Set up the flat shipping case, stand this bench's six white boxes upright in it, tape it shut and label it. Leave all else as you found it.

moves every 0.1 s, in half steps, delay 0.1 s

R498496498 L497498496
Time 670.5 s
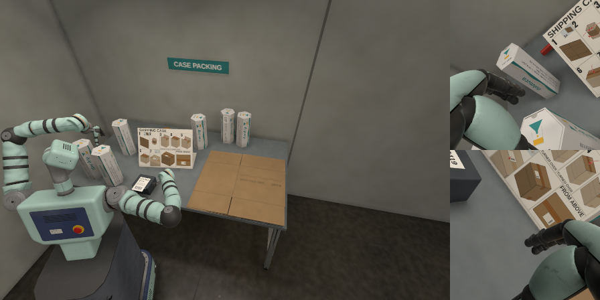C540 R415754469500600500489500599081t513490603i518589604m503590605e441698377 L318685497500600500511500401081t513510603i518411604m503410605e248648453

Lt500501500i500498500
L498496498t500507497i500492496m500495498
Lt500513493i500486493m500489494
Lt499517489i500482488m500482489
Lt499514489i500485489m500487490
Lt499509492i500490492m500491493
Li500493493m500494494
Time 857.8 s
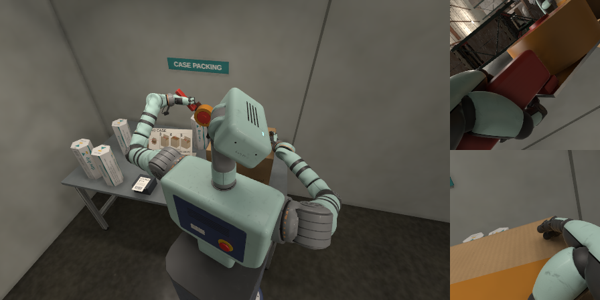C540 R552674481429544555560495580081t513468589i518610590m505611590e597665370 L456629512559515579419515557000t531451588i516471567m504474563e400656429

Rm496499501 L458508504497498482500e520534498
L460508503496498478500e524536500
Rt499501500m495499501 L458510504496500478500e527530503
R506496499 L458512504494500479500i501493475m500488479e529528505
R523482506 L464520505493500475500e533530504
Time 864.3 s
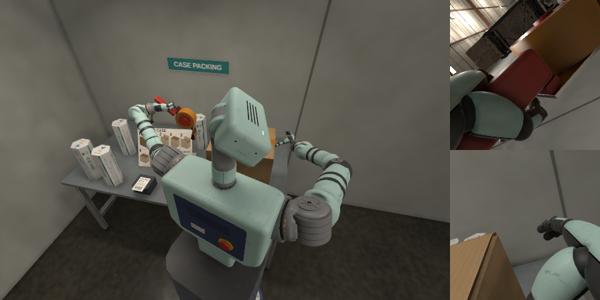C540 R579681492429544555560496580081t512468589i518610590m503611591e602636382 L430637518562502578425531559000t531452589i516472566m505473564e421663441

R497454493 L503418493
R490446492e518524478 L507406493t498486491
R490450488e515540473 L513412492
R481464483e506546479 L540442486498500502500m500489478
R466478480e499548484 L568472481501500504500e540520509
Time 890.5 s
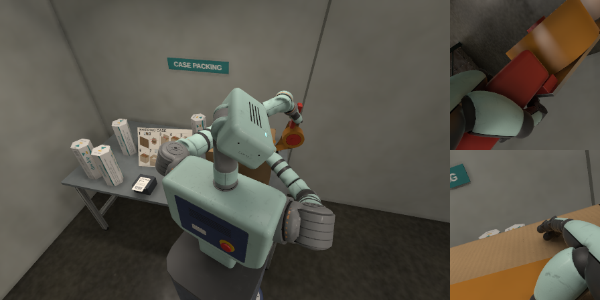C540 R531674484430544556560493580081t513469589i518610590m504610591e581671376 L592637482537539584439442554000t532450588i516472566m505474563e498631445

L492460499501500508500
L492460501502500510500
L492462501
Rt491501500 L492476501
L490490502
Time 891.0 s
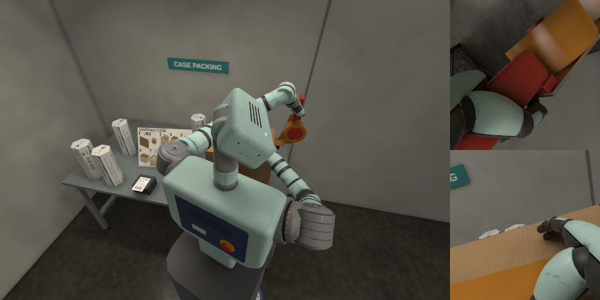C540 R531674484430544556560493580081t513469589i518610590m504610591e581671376 L592628481537539584440441554000t532450588i516472566m505474563e499625444

Rt492501500m489485506 Lt497487492
L491498504
L491496504501502506500t498487492i501492476
Rm488485505 L483490505499502496500
L473482507495500487500
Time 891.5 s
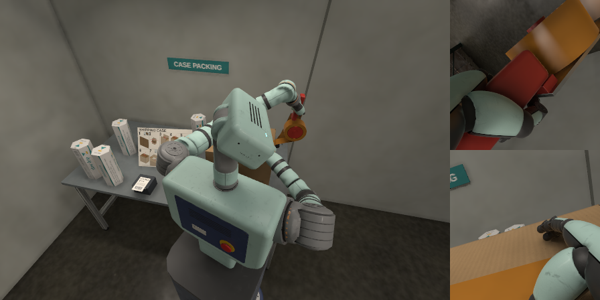C540 R531674484430544556560493580081t513469589i518610590m504610591e580671376 L591626481538538584438443554000t532451588i516472566m505474563e498626445

Rm488486505 L469478510494500481500t497487491
L469478508496502478500
L467482508496502478500t497487491m499488481
Rm489486505 L463488509494500481500
L461492509494500481500
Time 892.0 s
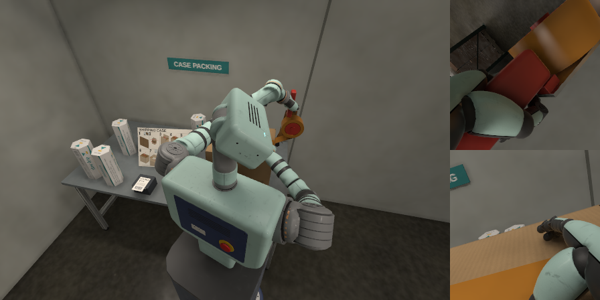C540 R531674484430544556560493580081t512469589i518610590m503610591e581671376 L583622483546533583428458556000t533451588i516472566m504474563e488634450

L459494510494500481500
L457494512494500481500
Rm489486504 L457494510494500481500
Rt493501500 L451496511496500480500
Rm489487504 L446498514496500480500
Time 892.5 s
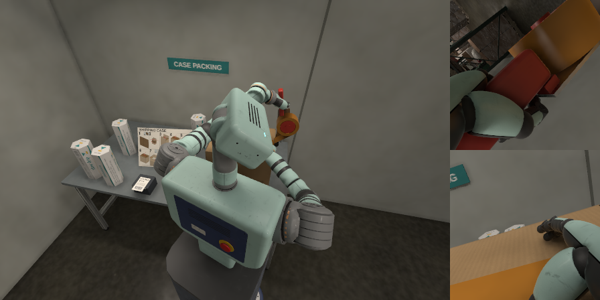C540 R531674484430544556560493580081t513469589i518610590m503610591e581671376 L571620485551527581422475558000t532451588i516472566m504474563e475644453

L442500515495500483500
L441502513495500485500m500488481e455540496
Rm489487505 L441504513497500484500t497487491
R496510501 L448498514497500486500
R496494499 L469460510500500498500
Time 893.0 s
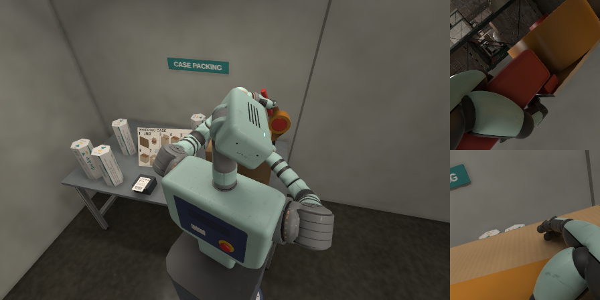C540 R531674484430544556560493580081t512469589i518610590m503611591e581671376 L556620488556521580419490558000t532451588i516472566m504474563e462654452

R497478496 L491418504501500508500
R502472489e514488501 L486404503500500510500
R509474480t504500500m496494502e520492496 L467406500502500510500t497487492
R513480473t506499500m501501500e521498490 L447412500501500508500m500488480
R515486471t506499500m508510497e522502486 L432420505501500506500
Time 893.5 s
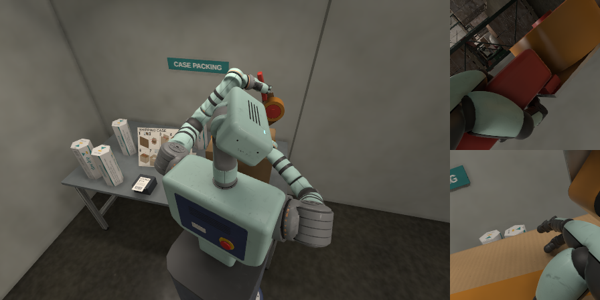C540 R533669481429544555560496580081t509469589i518610590m493599595e584670375 L549598491554524581421483558000t532451588i516472566m504473563e460634459

R518488474m509511496e522500486 L426424508501500506500
R518492476m508509496e522502486 L427428512499500506500
R520492478e523502483 L427436514499500506500
R526492477e523500483 L425444514
R538492477e532496478 L421456513
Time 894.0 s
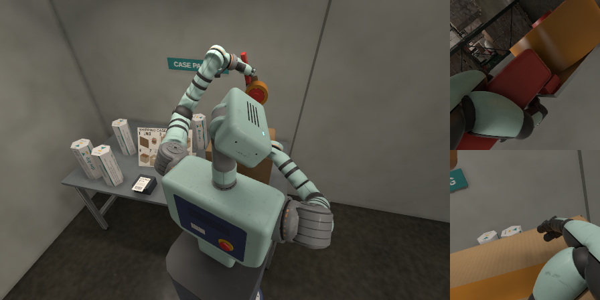C540 R538667475429544555560496580081t512469589i518610590m503610591e590671370 L528581495553526581422478558000t532451588i516472566m505473563e449620460

R553494478e542490474 L417472511t497487493
R565494478e549484470 L411490513500498498500i502491476
R575494478e553478468 L407502515497498494500
R578494479e553474468 L405510516497500493500
R580494481e551470468 L403516516497500494500
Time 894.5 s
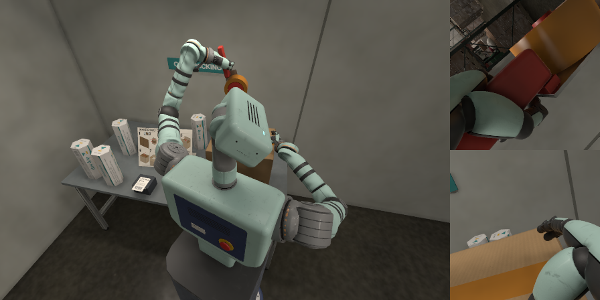C540 R556666470429544555560496580081t512469589i518610590m503610591e604667362 L502579500554525581421481558000t532451589i517472566m505473563e432623457

R580496481e549468467 L404516518497500494500i501491476
R578496481e545466467 L404516518497500493500
R576498480e541464468 L405518516497498493500
R572502483e535466471 L405522516497498493500
R563516486e524476477 L409528515497500493500t496486492
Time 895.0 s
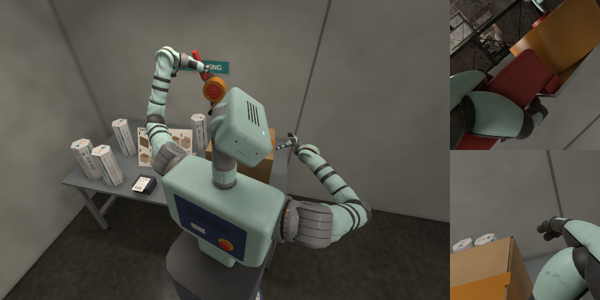C540 R577667466429544555560496580081t512469589i518610590m503610591e616658352 L475585506555522580420488559000t532451589i516472566m505473563e417631451

R551532490e516486485 L413538516496500491500
R542544494500502500500e506494491 L414546518496498489500
R532550496e501500496 L421548515496498489500
R518532497 L454528506
L486508501i501491476
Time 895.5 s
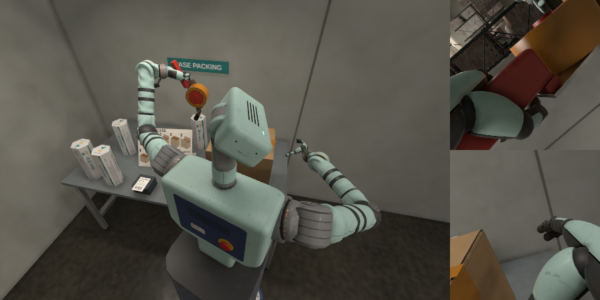C540 R587677466429544555560496580081t512469589i518610590m503610591e618656350 L454596510558518580419496559000t531452589i516472566m504473563e411640445

Lt497486491
hold
Lm501488480
hold
hold
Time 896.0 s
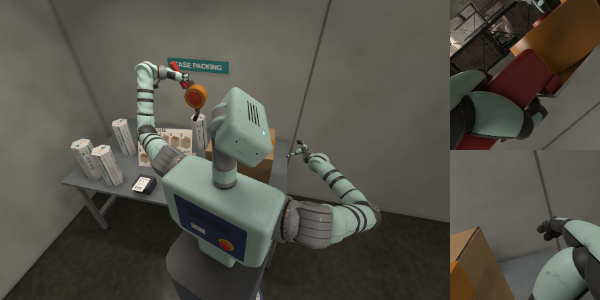C540 R587678465429544556560496580081t512469589i518610590m503610591e618656350 L455596510557518580419495559000t531451588i516472566m505473563e411640445

R510488478499496486500
R523480457498494470500 L501494496
R527476448497492464500 Lm500488480
R527476448496492466500
R527476450496492466500
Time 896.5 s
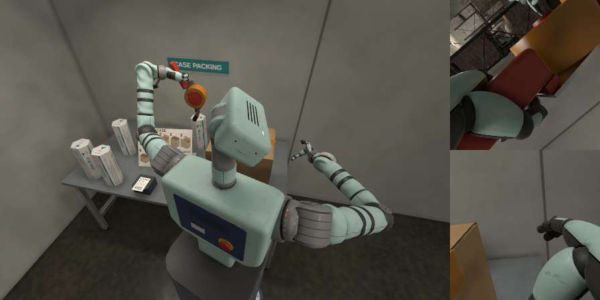C540 R593674456440561551554484583081t512469589i518610590m503610591e624649342 L454596510557518580419495559000t531451588i516472566m505473563e411640445

R525476451497492464500
R523476451497492464500
R524478453496492466500
R526478452496490466500
R525476451496490466500
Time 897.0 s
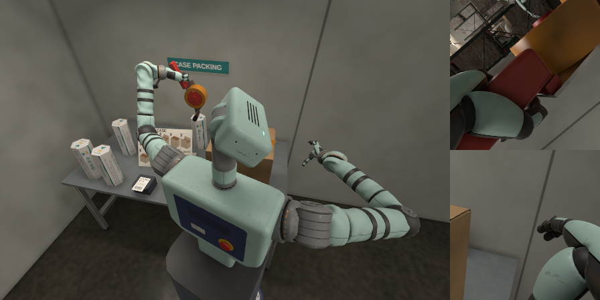C540 R600669445458578546541471587081t512469589i518610590m503610591e628639334 L454596510557518580419496559000t531451588i516472566m505473563e411640445

R525478449496492466500
R523478451496492466500 Lm499488479
R525478451495492464500
R523480451496492466500
R523480451496492466500
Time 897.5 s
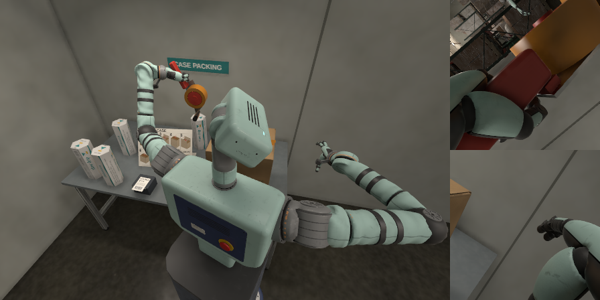C540 R608664430486591540521463591081t512469589i518610590m503610591e630625320 L454596510557518580419496559000t531451588i516472566m504473563e411640445

R523478451498492466500
R523480451498492466500
R523480451496492466500
R525480451496492466500 Lm500488480
R522482455496494468500
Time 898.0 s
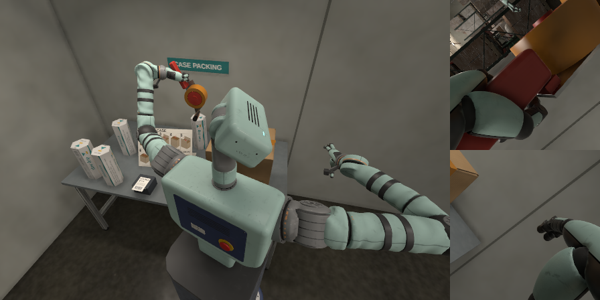C540 R616659417514592537502462593081t512469589i518610590m503610591e628615308 L454596510557518580419496559000t531451588i516472566m504473563e411640445

R513488471496496480500 Lt497487492
Lm501488479
hold
hold
hold
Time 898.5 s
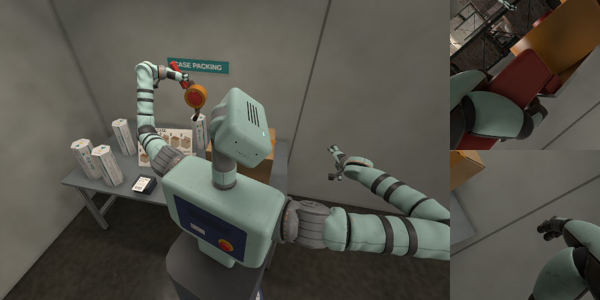C540 R618658414522591536497464593081t512469589i518610590m503610591e627613306 L455596510557519580419496559000t531451588i516472566m505473563e411640445

L501494494
R499498496502500500500 L502492491
R500498498 L502492491
hold
hold
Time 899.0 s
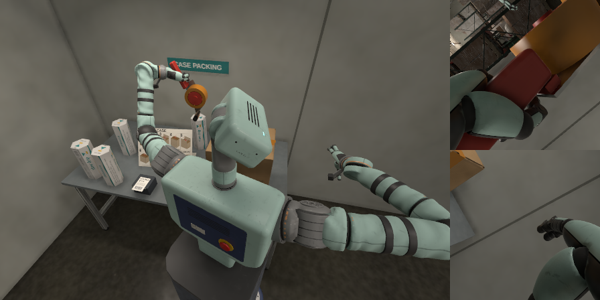C540 R618658414522590537497463593081t512469589i518610590m503610591e627613306 L455595510557519580419495559000t531451588i516472566m505473563e411640445

Lm500488479
B503505505
B508516516
L494500501498500498500 B514528528
L484504513t497487493 B519539538
B523547545
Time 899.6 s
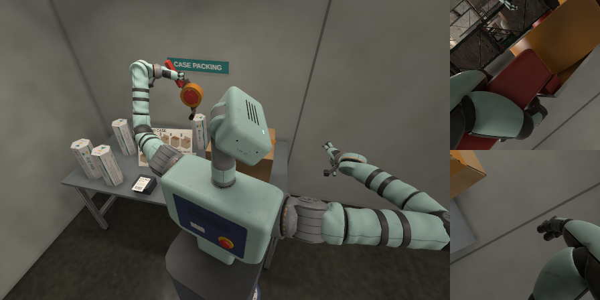C540 R610658427519590539491462592081t512469589i518610590m503610591e623613327 L442594512552518584416495553000t531451588i516472566m505473563e396640448

B525551549
L494500503498500498500 B526552550
B524549548
B520542542
B516532532
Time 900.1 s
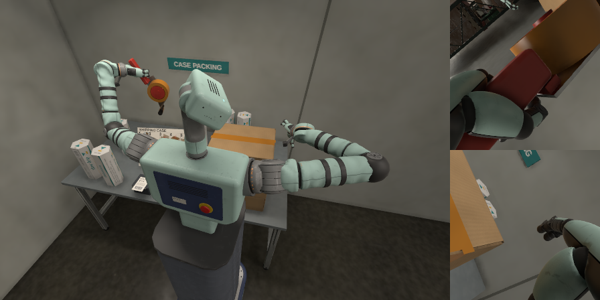C540 R572658474512591540474464590081t512469589i518610590m503610591e608613373 L391597528536519591407497537000t532452589i516472566m505473563e362640452

B510520520
R514500489 Lt497486492
Lm499488479
hold
hold
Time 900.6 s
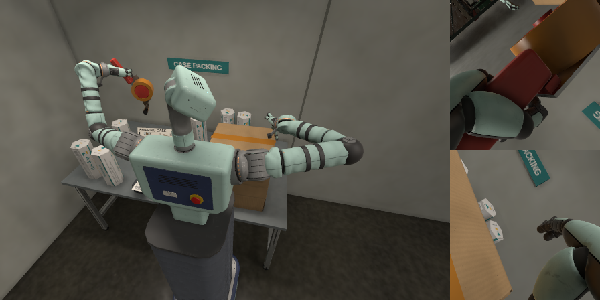C540 R563658482510590541470463588081t512469589i518610590m503610591e603613381 L380595526531519593406496532000t532452589i516472566m504473563e356640452

Lt497486491
hold
Lm500488479
hold
hold
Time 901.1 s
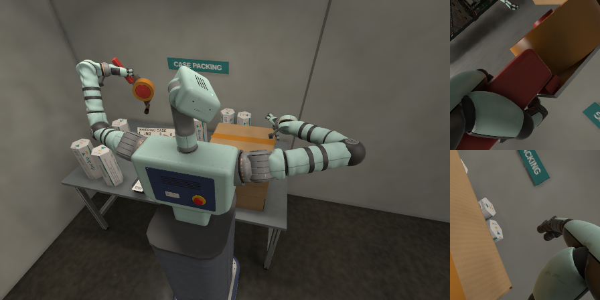C540 R562658483510591541470463588081t512469589i518610590m503610591e604613382 L379596527531519593405496533000t532451589i516472566m504474563e356640452

Lm501488479
L508502490498498498500
L512542486488490492500
L515580481479482486500
L516594477474478482500
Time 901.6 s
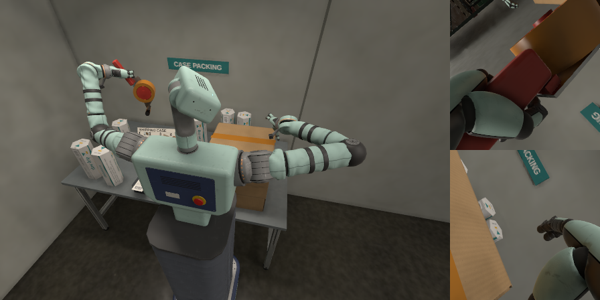C540 R563658482510590541470463588081t512469589i518610590m503610591e604613382 L381602525527523594404501527000t532451589i516472566m505474563e355649447

L518596474472478483500
L520596474472480483500e514576453
L522594474474480482500
L524592475475478484500
L522592476475478484500
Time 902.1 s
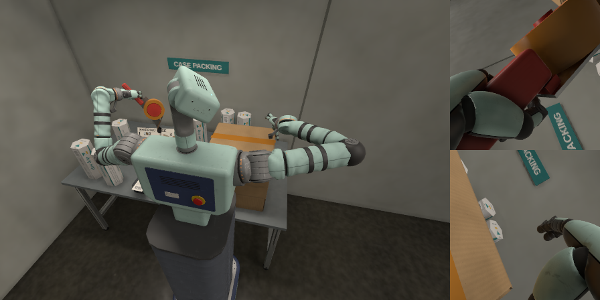C540 R563658482510590541470463588081t512469589i518610590m503610591e604613382 L385631519512542590402520503000t532451589i516472566m505474563e359671433

L520594476472480483500e529560448
L518594476472480483500m500488479
L518594476474478482500
L518596476474478482500e541550448
L518594476474480482500e546546453
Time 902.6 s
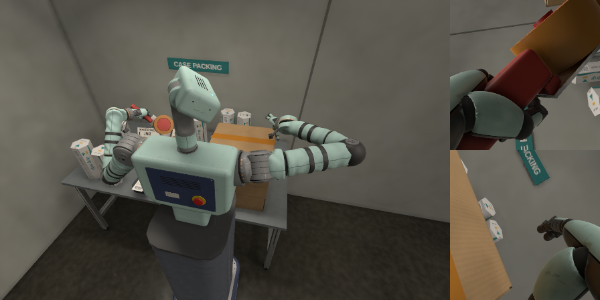C540 R563658482510591541470463588081t512469589i518610590m503610591e604613382 L390659513501561579408532476000t532451589i516472566m505474563e369686418

L518594476474480482500e548540454
L518592476474478482500t496486492e548536454
L518592476472478483500e551530458
L516594479472478483500e554528460
L516594479474478482500e556524463
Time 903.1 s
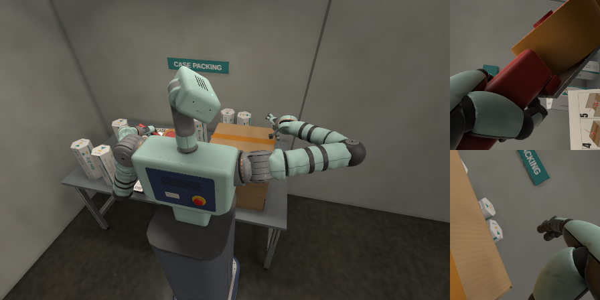C540 R563658482510590541470463588081t512469589i518610590m503610591e604613382 L395687507496578562421536450000t531451589i516472566m505474563e384696406

L516594479474478482500e550518464
L516592477474478482500i502491476e528508462
L516592477474478482500t497486491e508502464
L516596479474478482500e492498467
L514594479476478482500e493498475
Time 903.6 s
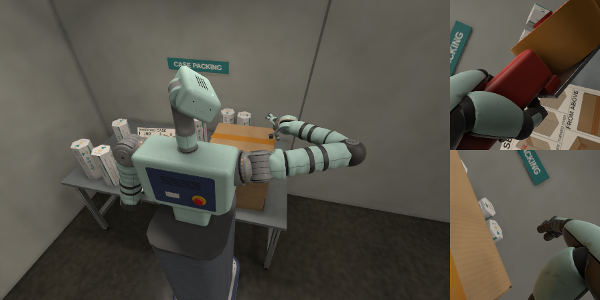C540 R563658482510591541470463588081t512469589i518610590m503610591e604613382 L400716501498591541440531426000t531451589i516472566m505474563e391698396

L514592477476478482500e499498482
L514594479476478482500e496498491
L513594481476480482500e504500497
L511596482479482484500e501500504
L510596486483486487500e496500511
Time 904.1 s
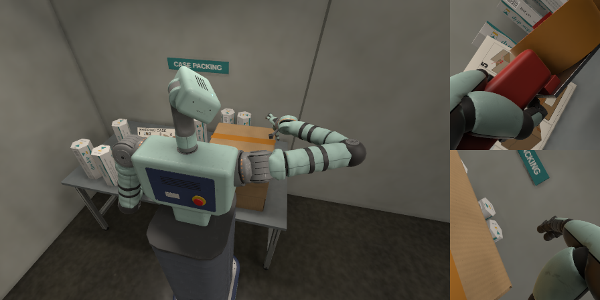C540 R563658482510590541470463588081t512469589i518610590m503610591e604613382 L404744495506598519461520410000t531451588i516472566m505474563e392698395

L504596491490492492500e498500521
L499586496497496496500e498500525
L496548499t497487492i501491476m500488480
L498510498
hold
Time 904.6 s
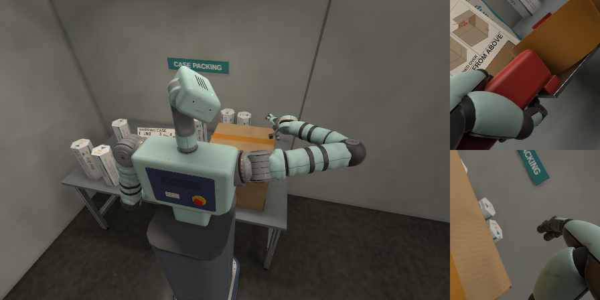C540 R563658483510590541470463588081t512469589i518610590m503610591e604613382 L405766493508599513467515407000t531451588i516472566m505474563e392699399

hold
hold
hold
L498494500
L498494502
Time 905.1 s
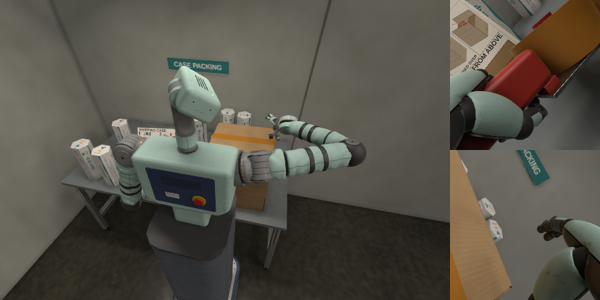C540 R563658482510590541470463588081t512469589i518610590m503610591e604613382 L405766493508599514467515407000t531451588i516472566m504474563e392699399

L498494502
hold
Lt498487492
hold
L502510500501502496500
L506544501505506493500
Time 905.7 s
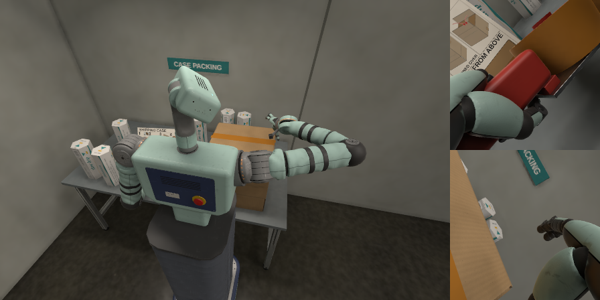C540 R563658482510590541470463588081t512469589i518610590m503610591e604613382 L405767494508599514466516407000t532451588i516472566m504474563e391698401

L506560501505506493500
L498550500
L498536498
L499528496
L500518498t497487493
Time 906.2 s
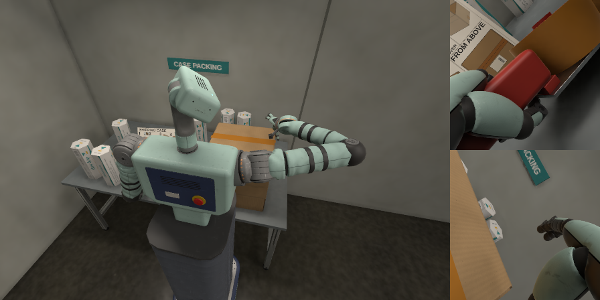C540 R563658483510591541470463588081t512469589i518610590m503610591e604613382 L406781495511598515464518408000t532451588i516472566m504474563e390698410

L500504498
hold
L499494496502500498500
hold
hold
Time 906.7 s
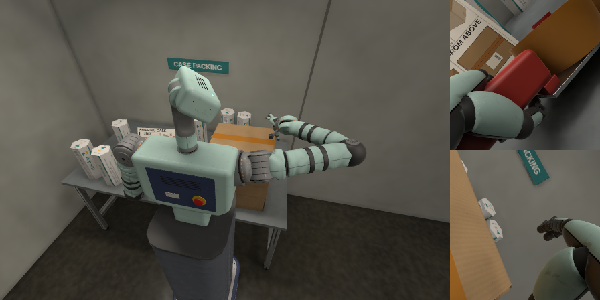C540 R563658482510590541470463588081t512469589i518610590m503610591e604613382 L406782495512598516464519408000t532451589i516472566m504474563e391698411

L500496498502500500500t498495498i501495492m500496494
Lt500507508i501492506m500494505
L500496498t496535517i503466531m500478524
Lt486563509i505434529m499446533
Lt482567493i503427514m499426521
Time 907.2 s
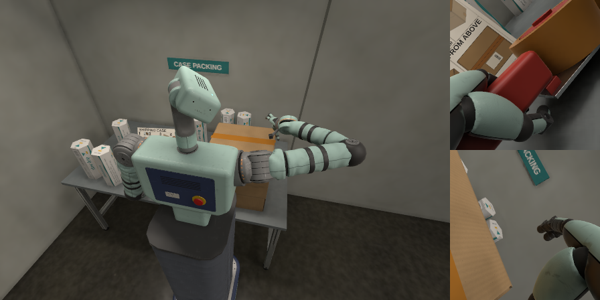C540 R563658482510590541470463588081t512469589i518610590m503610591e604613382 L406783495511598516464519409019t529481605i519444596m504454588e392698411

Lt486545489i499451497m499436504
Lt492526485
Lt498511492i498491495m500486494
Lm500495497
Lt499502498
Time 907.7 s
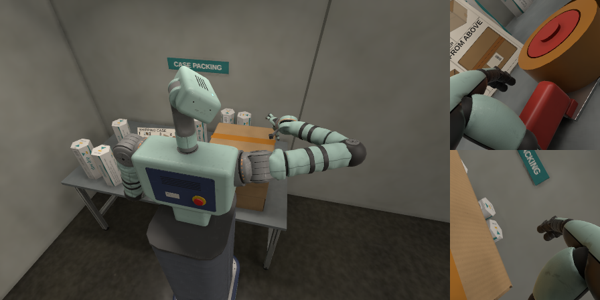C540 R563658482510590541470463588081t512469589i518610590m503610591e604613382 L406782494512598516464519409081t515531590i518391591m503390591e392698411

hold
hold
R498478498501498514500 L500452500t498500499
R496458499501494528500 L502406500500502500500e461494442
R495448497500494533500 L503390495t500500499e482498438
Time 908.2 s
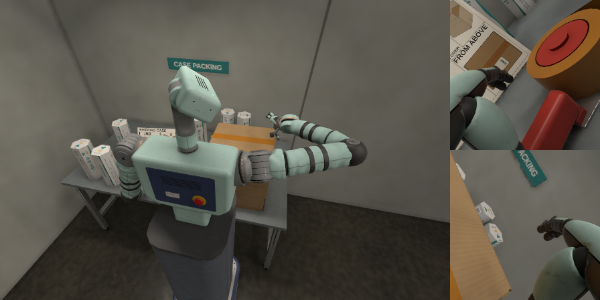C540 R563654483500591542472460587081t512469589i518610590m503610591e603611380 L406773495512598516464519409081t512531589i518390590m503389591e387697405

R497450494500494535500 L499388496e492498449
R497450496502494534500 L498388498e493496461
R498452500502494534500 L500390498
R498452502500494535500 L500392498
R496452503500494535500 L500390500
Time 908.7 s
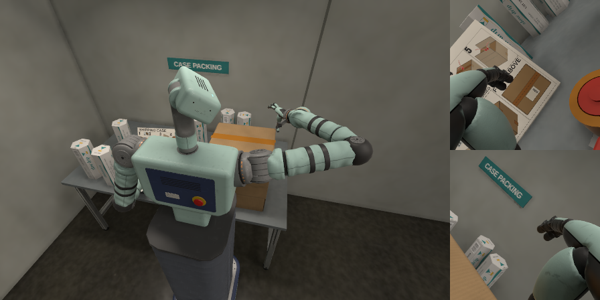C540 R561641482468585541482452586081t512469589i518610590m503610591e602606376 L406743494511598516464519409081t513531589i518390590m503389591e384696395

R494452501502494534500 L500390500e484492499
R494452499502494534500 L500390500e483492507
R494452499502494534500 L500388498e475490517
R494454499501494536500 L500390500500500498500
R492454501501494536500e507536503 L504394501499500494500
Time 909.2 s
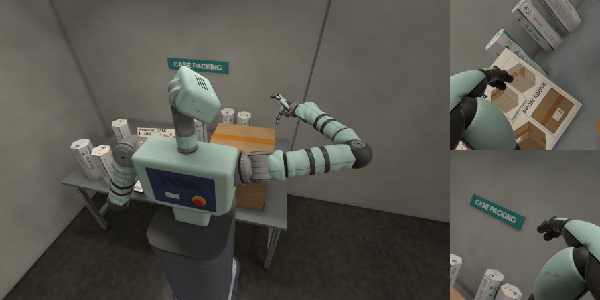C540 R559628482441570540494447584081t512469589i518610590m503610591e603610375 L407713494512598516464520409081t513531589i518390590m503389591e378693398

R492454501502494534500e507544505 L509396504498504488500
R494454501502494534500e505542507 L516400509498506478500
R494454501500494535500e504546511 L521408514496508470500
R494454501500494535500e503552518 L523410516498510466500
R494456499502494534500e501554516 L525410516497510464500
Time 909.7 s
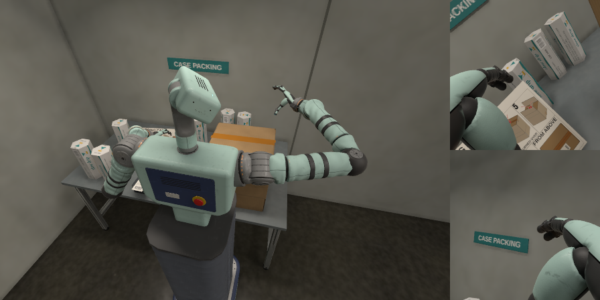C540 R558615483419546536507446584081t512469589i518610590m503610591e604622378 L412686497533593513464525410081t513531589i518390590m503389591e369687410

R494454499502494534500e499548518 L527410515497510464500
R494456499502494534500e497546519 L527412515497510464500
R494456499502494534500e496542521 L527412515497510462500
R494456499502494532500e495534519 L527410515497510462500
R494474499500496520500e497520515 L527414515497510464500
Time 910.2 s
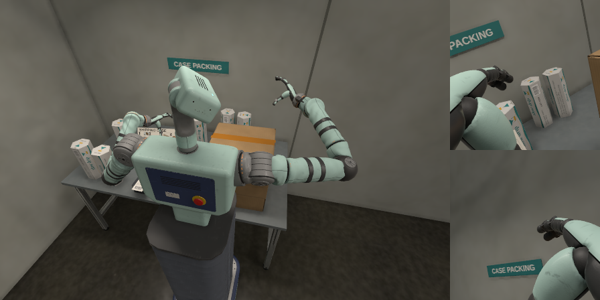C540 R556602483407518532519449584081t512469589i518610590m503610591e604633383 L421662501564577505465535413081t513531589i518390590m503389591e366681425

L529414515497510464500
L529412515499510462500
L529412513499510464500
L529414513497510464500e530492549
L529414515497510464500e538494550
